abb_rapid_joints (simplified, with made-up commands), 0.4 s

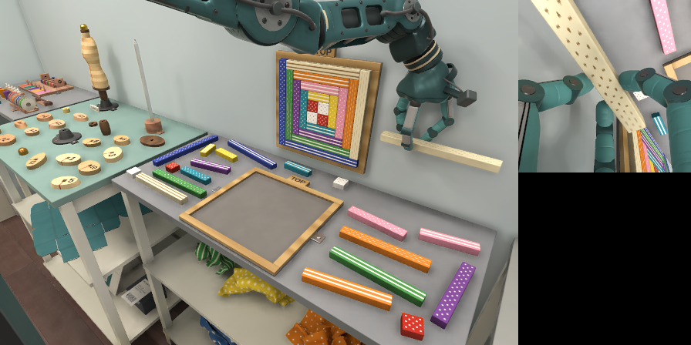R joints -5 61 29 -26 -56 -132, 732 23 178, 7 4 -100, -84 55 -4, 26, tips 0 -20 151, 21 12 152, -17 10 151. Torso joints 738. Base. Camera 216 -421 472, 31 80 -52, 93 -38 -3
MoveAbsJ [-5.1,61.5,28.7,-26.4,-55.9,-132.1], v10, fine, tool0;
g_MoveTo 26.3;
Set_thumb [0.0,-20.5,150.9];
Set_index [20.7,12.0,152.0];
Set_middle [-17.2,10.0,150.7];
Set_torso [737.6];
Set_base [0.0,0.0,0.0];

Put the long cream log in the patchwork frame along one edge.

MoveAbsJ [-7.0,56.2,37.6,-31.7,-64.1,-124.0], v100, fine, tool0;
g_MoveTo 11.4;
Set_thumb [0.0,-13.3,147.7];
Set_index [7.5,4.4,145.8];
Set_middle [-7.0,3.6,145.5];
Set_base [0.1,0.0,0.0];
